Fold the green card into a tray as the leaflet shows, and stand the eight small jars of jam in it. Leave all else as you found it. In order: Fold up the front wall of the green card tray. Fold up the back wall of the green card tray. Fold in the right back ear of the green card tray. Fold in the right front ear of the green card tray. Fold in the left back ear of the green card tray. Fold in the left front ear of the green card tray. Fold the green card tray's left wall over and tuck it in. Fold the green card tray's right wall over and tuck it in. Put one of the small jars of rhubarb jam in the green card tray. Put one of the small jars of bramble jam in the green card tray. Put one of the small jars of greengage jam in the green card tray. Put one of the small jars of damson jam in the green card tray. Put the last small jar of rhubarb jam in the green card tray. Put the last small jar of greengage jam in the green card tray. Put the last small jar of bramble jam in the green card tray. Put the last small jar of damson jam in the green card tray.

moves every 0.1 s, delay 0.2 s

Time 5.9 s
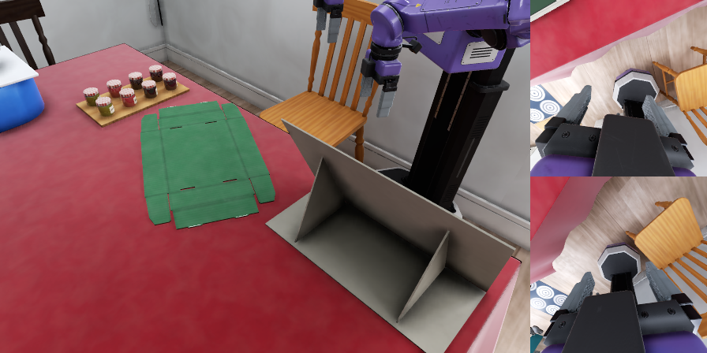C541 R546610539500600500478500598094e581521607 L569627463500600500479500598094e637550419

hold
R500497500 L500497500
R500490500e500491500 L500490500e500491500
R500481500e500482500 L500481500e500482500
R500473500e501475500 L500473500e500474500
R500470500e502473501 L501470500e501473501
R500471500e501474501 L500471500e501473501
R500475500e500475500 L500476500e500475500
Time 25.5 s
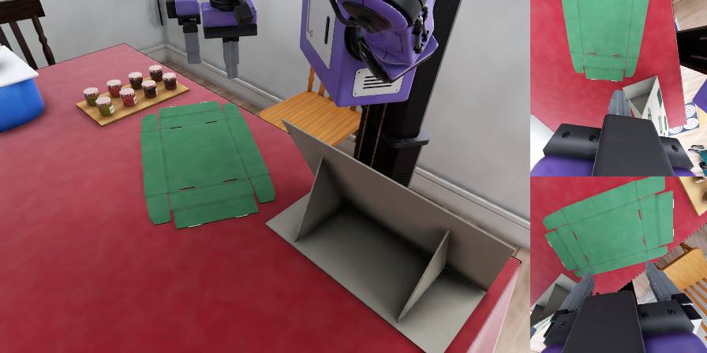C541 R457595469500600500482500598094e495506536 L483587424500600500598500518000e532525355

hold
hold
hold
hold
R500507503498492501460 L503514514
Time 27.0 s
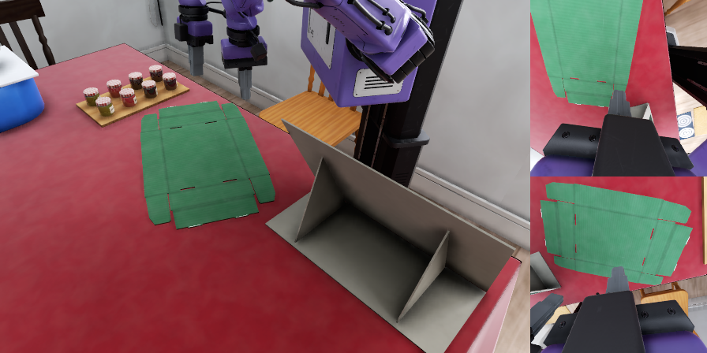C541 R456612474495599485438508578000e486515549 L488615452500600499598500522000e506524379

R498529510494479504500e488529525 L507547547501498500500
R498529510494479504500e490529523 L508547547
R498529510494479504500 L508547546501498501500
R498529511494478504500 L507548541e486533551
R497529511494478504500 L505549533501498501500e489537542
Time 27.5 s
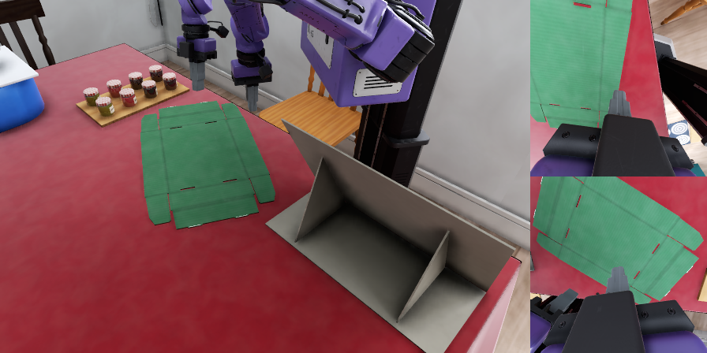C541 R454626479496597475415510551000e480527560 L491636473501600499597500525000e493532406

R497529510494479504500 L503545521e489541524
R497530509494479504500 L501538510e490539509
R498530509494479504500 L500524503501499500500e492529498
R498529509494478504500 L500512500
R498528508494478504500
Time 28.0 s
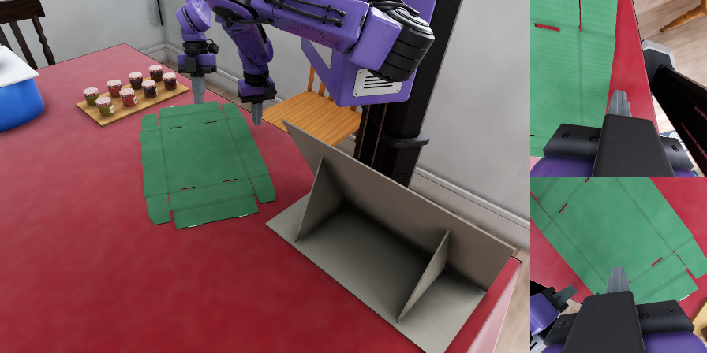C541 R453639484501594465402508519000e478542569 L493657486500600499596500527000e487549422

R499527506494478504500
R499525504494478504500
R500523502494480503500
R499519501496486503500
R500517501
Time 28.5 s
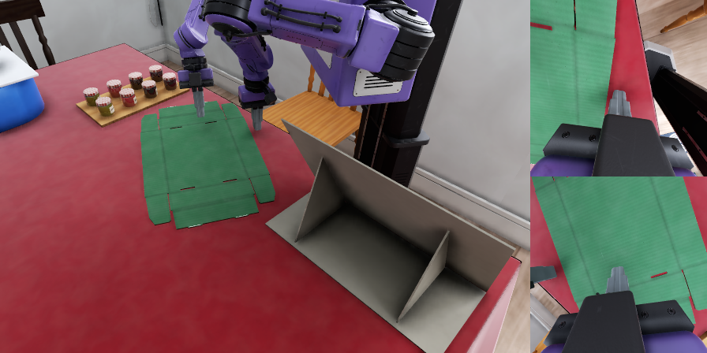C541 R452652487509590458401503484000e476556574 L493660486500600500596500528000e486552421

R500514500499498501500
R501513500
R500508500
hold
hold
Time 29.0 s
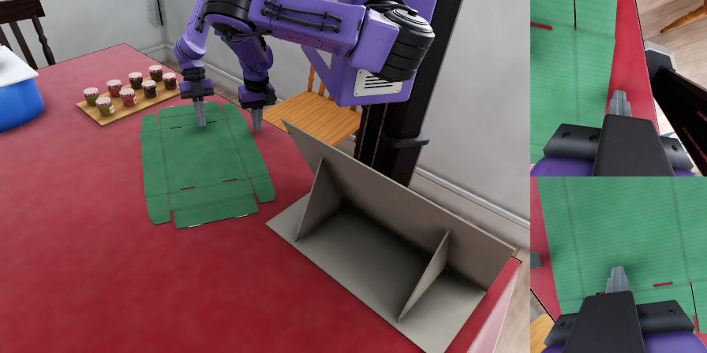C541 R452659487513589456404500472000e475562573 L493660486500600500596500528000e486552421

hold
R500503500
R500505500
R500505500
hold
hold
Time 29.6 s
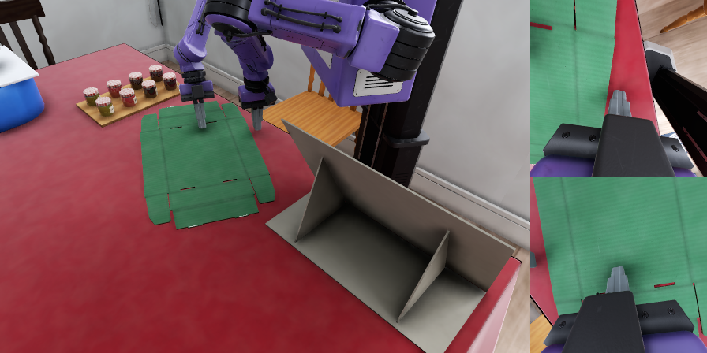C541 R452661488512589456404500472000e475562573 L494660486500600500596500528000e486552421

hold
R500505500 L496507499
R500507500 L493514499
L491513498
L490507497
L492502497
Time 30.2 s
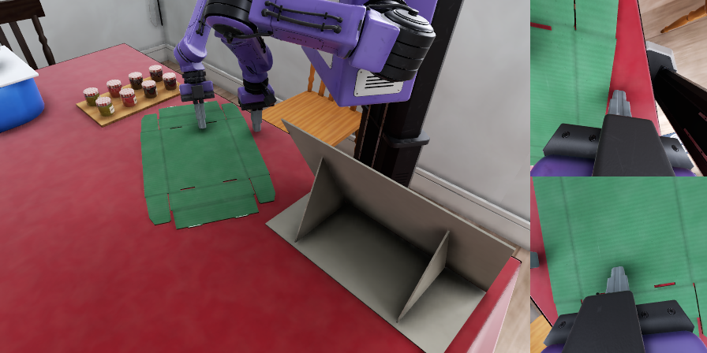C541 R452661488512589456404499472000e475563573 L493662486500600500596500528000e486554421

L495501498
hold
hold
L495500499
L494499499
L493495498
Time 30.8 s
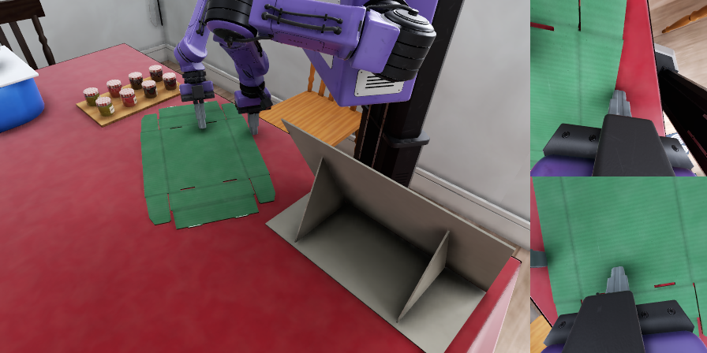C541 R452661488512589456404499472000e475563572 L491663486500600500596500528000e486555421

L493491498
L492488498e500494493
L491488498
R501507500 L490488498
L490489499
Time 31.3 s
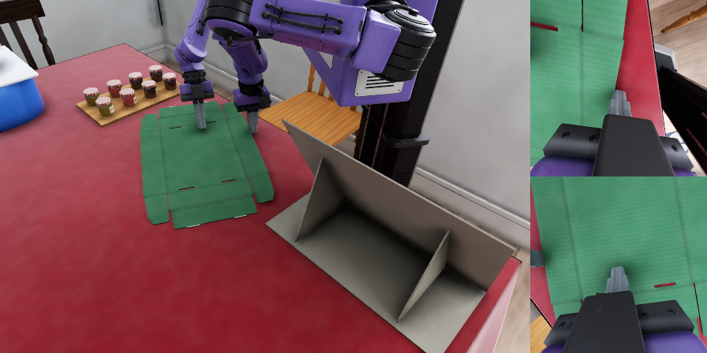C541 R452661487512589456404499472000e475563572 L490661485501600500596499528000e486554420

L489489499
L491491499
L496495499
hold
L499499500
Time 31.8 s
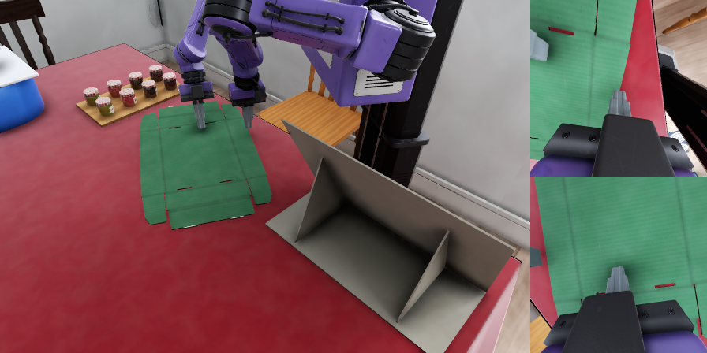C541 R452661487512589456404499472000e475562572 L487656484500600500596500528000e486551417

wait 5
L498501500
hold
hold
hold
L513505503
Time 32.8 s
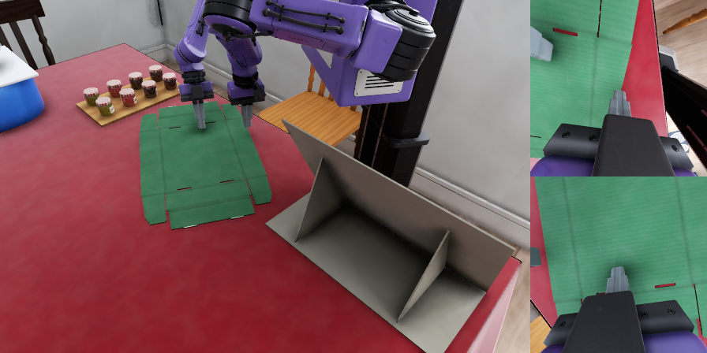C541 R452661487512589456404499472000e475562572 L486656484500600500596500528000e486551417

L523510506
L522516506e501506515
L510518503e499511508
L502514501
hold
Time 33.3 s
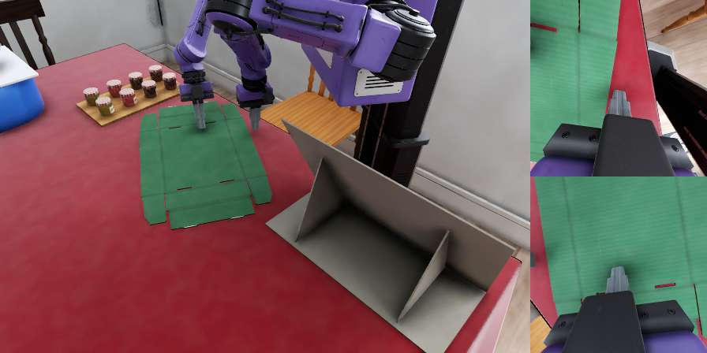C541 R452661487512589456404499472000e475563572 L492659486500600500596500527000e486551421

hold
hold
L496503499
L493505499
L491505498
L490502498
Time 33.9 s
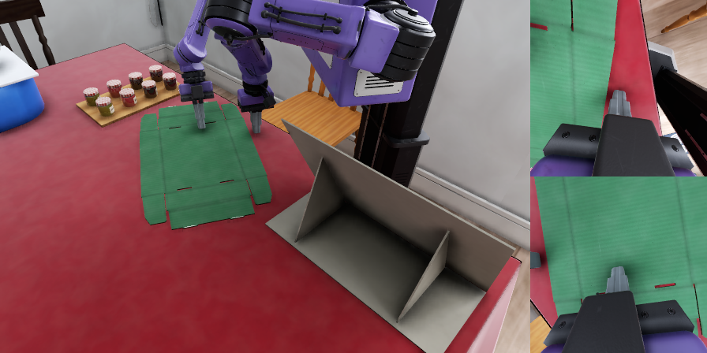C541 R452661487512589456404499472000e475563572 L492662486500600500596500528000e486554421

hold
hold
L497501499
hold
hold
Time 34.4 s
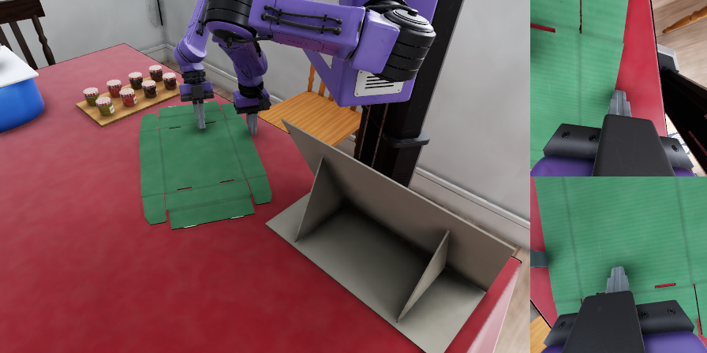C541 R452661487511589456404499472000e475563572 L490663485500600500596500527000e486555421

L496501499
L495501499
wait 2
L494501499
L494499498
L493496498
L492491498
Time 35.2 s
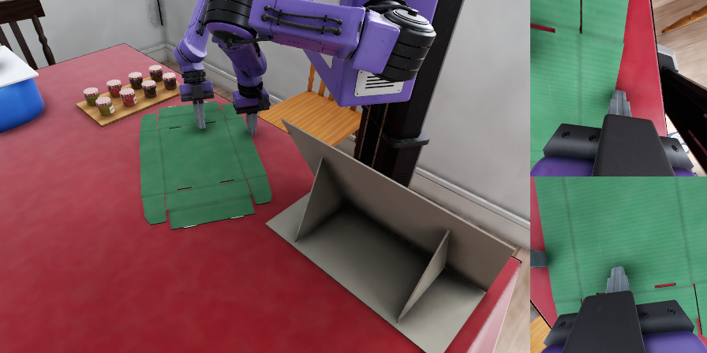C541 R452661487511589456404498472000e475563572 L490663485501600500596499527000e486555420

L491489498
L490488498
L490488498e501492495
L489488498e500495493
Re499506499 L488489499
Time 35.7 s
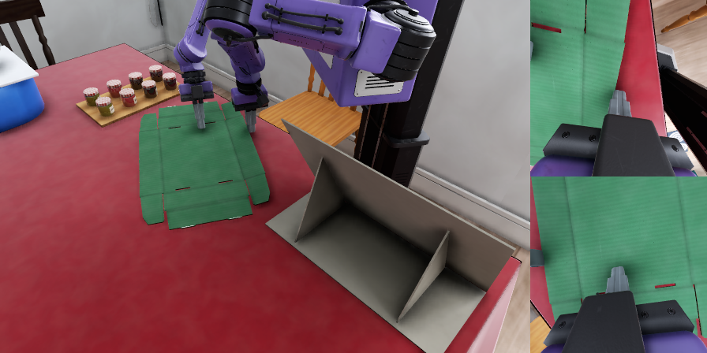C541 R452661487511589456404498472000e475563572 L489661485502600500596498527000e486553419

L488490499
hold
hold
hold
hold
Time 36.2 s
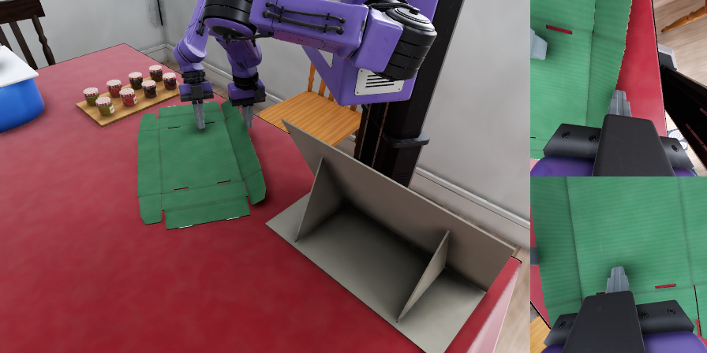C541 R451661487511589456404498472000e475563573 L487656484502600500596498527000e486552416

L503506503
L511513506
L511519506
L505519503
L497514499
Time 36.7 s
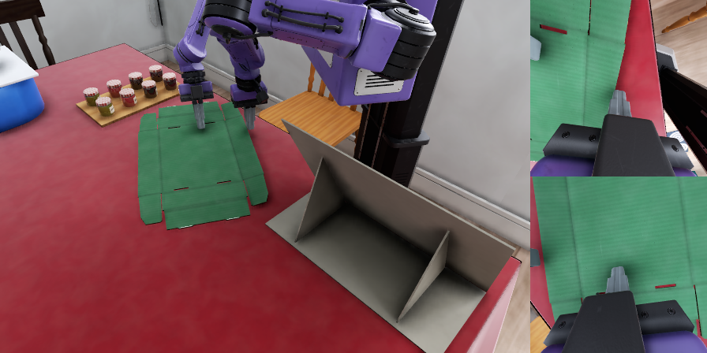C541 R451661487511589456404498472000e475563573 L489659485501600500596499528000e486552418

L493506497
L492496498e499502493
L493489498
L491485498
L489483497
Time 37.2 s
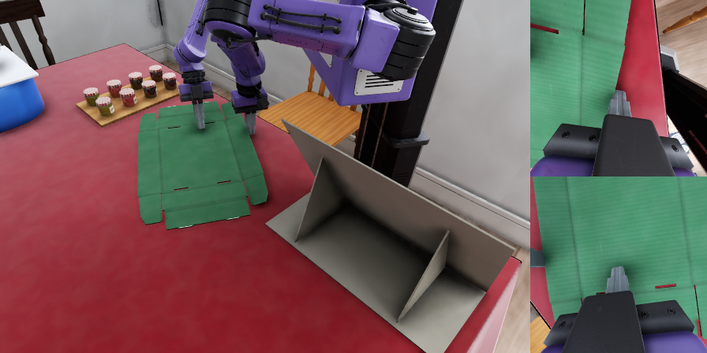C541 R451661487511589456404498472000e475563573 L488662485501600500596499528000e486555420

L486483496
L483482495500500502500
L479484495498500507500
L476486494497499512500
L473490493496499515500e506482509
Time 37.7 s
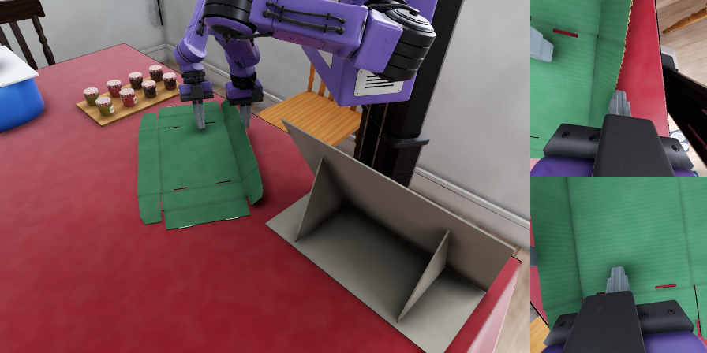C541 R451661487511589456404498472000e475563573 L485655484500600500596500527000e486551416

L471493492495499517500e507482511
L470497491495500517500e506488514
L471501491495500517500e504494513
L472504491495500516500e500504508
L472506491495499515500e497511504
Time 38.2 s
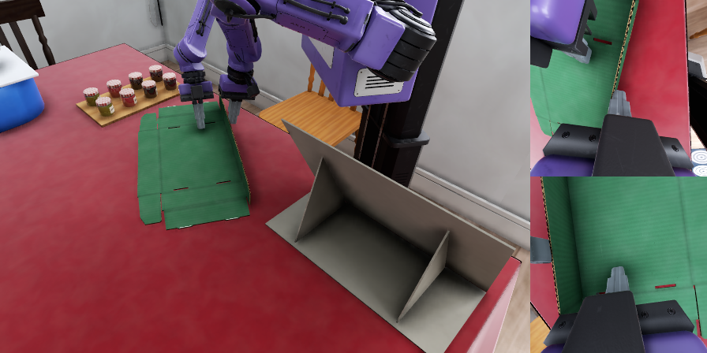C541 R451661487511589455404498472000e475564573 L474651481478597494594523527000e488544420

L474508491496499511500e494518497
L477510492e494519495
L481512493
L486512495
L487512495
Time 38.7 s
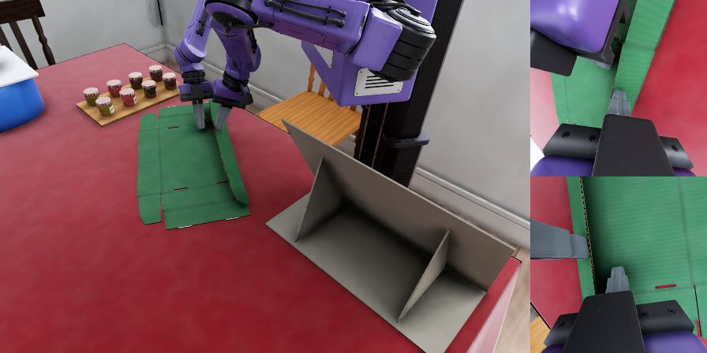C541 R451661487511589455404498472000e475564573 L465654478463592490589538525000e487549420

L488513495
L489512496
hold
hold
hold
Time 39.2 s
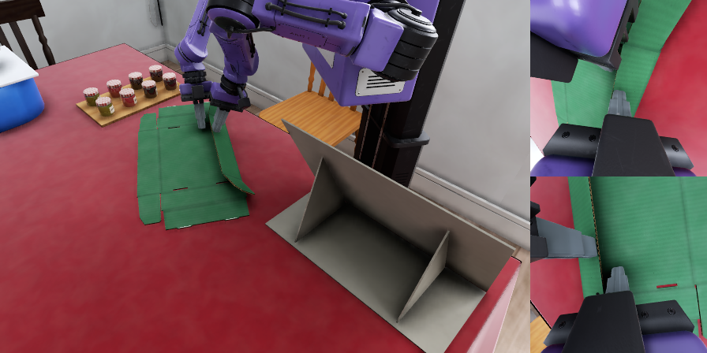C541 R452661487511589456404498472000e475564573 L463656478462592490589539525000e486551420

hold
hold
hold
L502494499
L512483502500499499500
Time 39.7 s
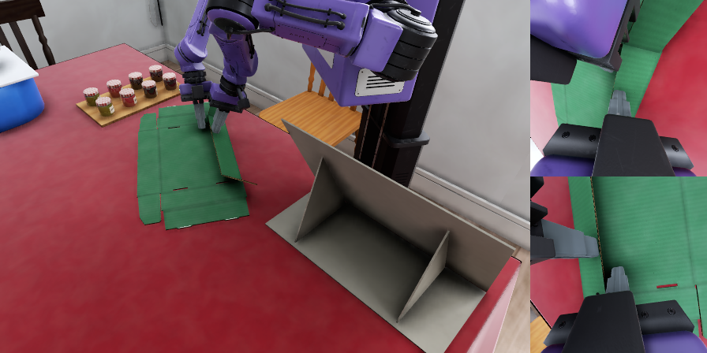C541 R452661487511589456404498472000e475564573 L463657478462592490589539525000e486551420

L523478505501500493500e503485493
L530481508503500487500e500493485
L527485508504500484500
R501506500 L522488507504500485500
R501500500 L517488506504500487500
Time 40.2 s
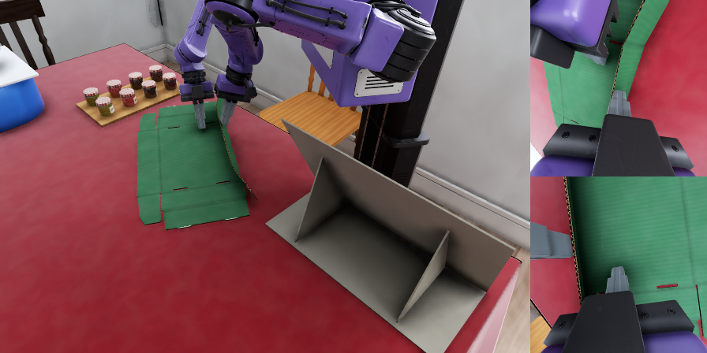C541 R452661487512589456404499472000e475564573 L471650480471595492592530526000e487547418

R501492500502500499500 L515488502504500489500
R502475500507500501500 L509489486503500491500
R503460500512500503500 L503490467502500494500e502496461
R515456503516500505500 L498490450501500496500e506493449
R529462507518500505540 L497489443501500497500e511492443
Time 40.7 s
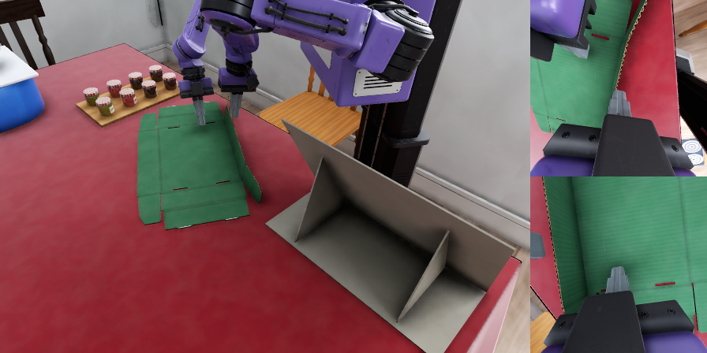C541 R452656488512591460404500472000e475561573 L478645479489599497595512527000e487547411

R543480513519500505540 L495489441500500497500e516492442
R548499516519500505540 L496489441500500496500e521494442
R538521513519500505516 L495490441500500496500e525496443
R523535508518500505500 L495490440e529498445
R510538502513500503500 L494490440500500497500e532499448
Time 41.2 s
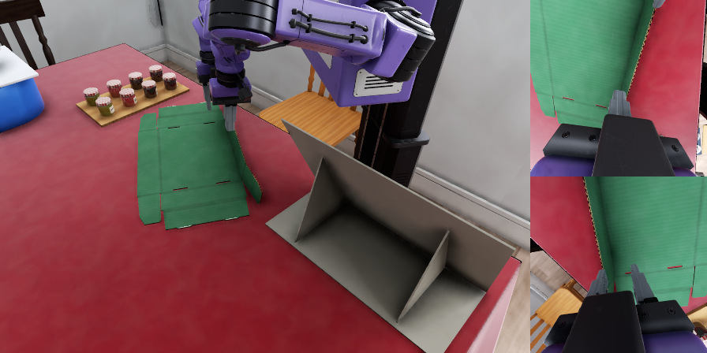C541 R467646492504599486404500473050e476542567 L476640454494600499596507527000e492543386

R503531500507499501460 L494490442500500497500e534501453
R501519501502500500460 L496491449500500496500e533503459
R501508502500500500465 L497492458500500496500
L498495473
hold
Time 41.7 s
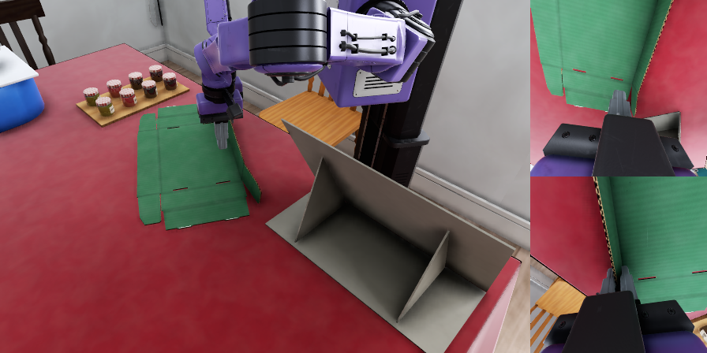C541 R471659493500600500404500472007e469543551 L474635429498600500596502527000e507543362

L499500496
hold
hold
hold
hold
R503503493500506499500
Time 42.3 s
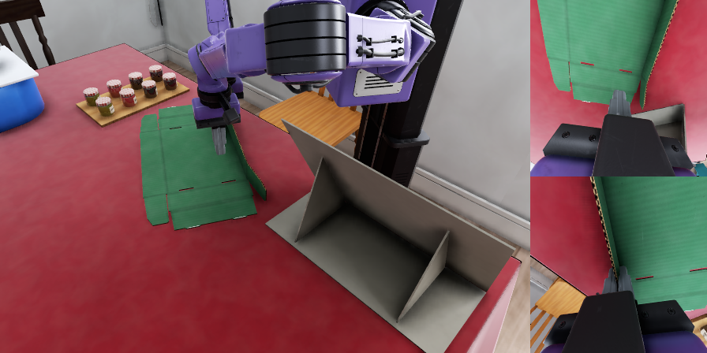C541 R471659493500600500404500473006e469543551 L474634424500600500596500527000e511544358

R505503484500513499500
R508503476500519500500e493503475
R508503473500521500500
R507503475500521499500
R506503480500520499534
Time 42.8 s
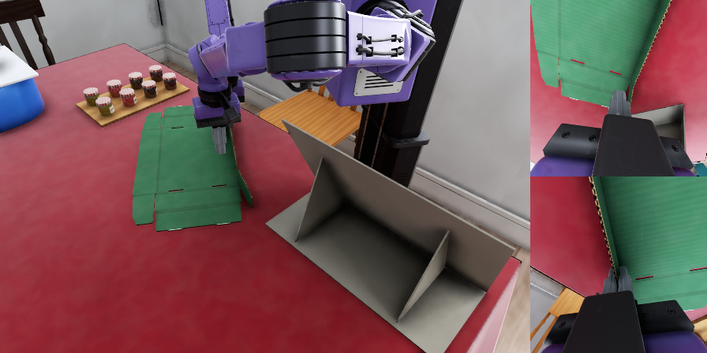C541 R473659488499600500401499487006e468543546 L474634424500600500596500527000e511544358

R504503488500514499500
R501501494
hold
R500499500
hold
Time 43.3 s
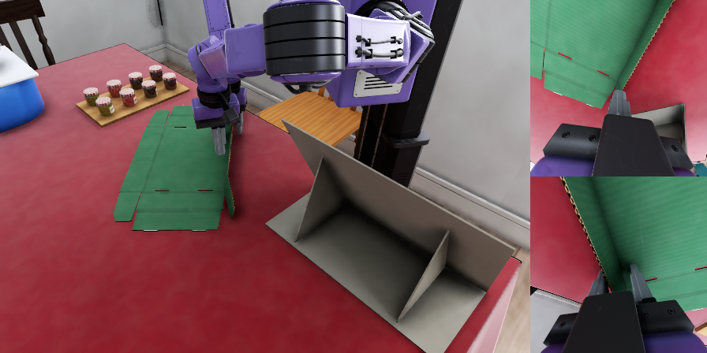C541 R474659481500600500400500509040e466543538 L474634424500600500596500527000e511544358

L500500500
hold
hold
R500480500e505488509 L488503517504502501500
R496462500500499500500e511478518 L477507535509505502500
R481455500500498500500e513477523 L467511550512507502500
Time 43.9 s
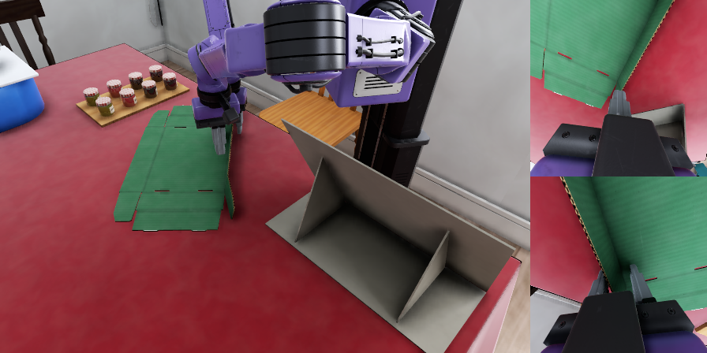C541 R474659481500600500400500509040e466543538 L474634424500600500596500527000e511544358

R464465500500498500460e509488522 L463512555513507502500
R448479499500498500500e502502516 L461512557513507502500
R439491499e497511509 L461512558513507502500
R435498499500498500500e493517502 L461513558513507502500
R434500500500498500500e492519498 L462515556514507503500
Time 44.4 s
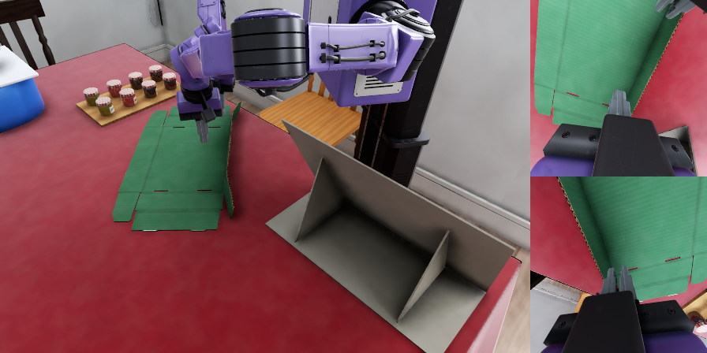C541 R467645481500600500400500507010e470537546 L462638441499599513598498520000e499551368

R434500500e491521494 L468526548514507503500
R434500500500498501500e491521489 L476538537514507503500
R433500499e491522485 L486545521513507503500
R434500498500498501500e490525480 L493544509513506503500
R435504498e490529475 L498533502509504502500
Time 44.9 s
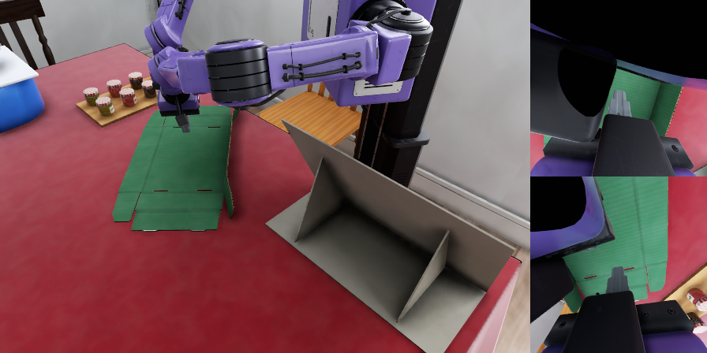C541 R435644481501600500400501504000e466546545 L445648466500594534600498507000e490567382

R439510499500498501500e491534471 L500522499
R455526500 L500511500
R473541500500498501500
R489546499
R496541499500498501500
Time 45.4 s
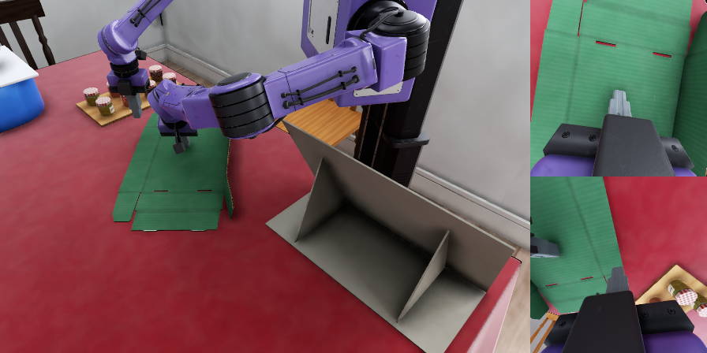C541 R407647480501600500400501501000e462559534 L443661468500589545600500501000e491580382

R499526499
hold
hold
R499501500
hold
